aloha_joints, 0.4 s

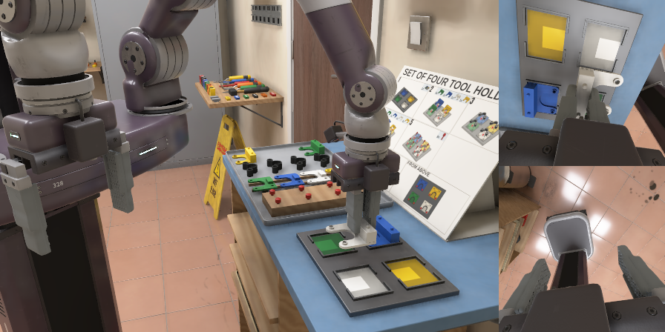R joints -7 -2 17 130 0 35 7, 312 -159 230, 0 0 -100, 0 -100 0, 94. L joints 5 37 23 89 -1 31 -45, 478 229 90, 0 1 -100, -65 -76 0, 17. Torso joints 780. Base. Camera 706 -377 444, -56 74 -37, 81 59 -4
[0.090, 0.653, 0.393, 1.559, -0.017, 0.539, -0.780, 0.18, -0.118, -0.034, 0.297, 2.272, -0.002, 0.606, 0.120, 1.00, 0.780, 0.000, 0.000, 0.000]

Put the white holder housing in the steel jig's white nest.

[0.008, 0.820, 0.354, 1.387, -0.004, 0.576, -0.710, 0.00, -0.118, -0.036, 0.297, 2.274, 0.000, 0.607, 0.118, 1.00, 0.780, 0.000, 0.000, 0.000]
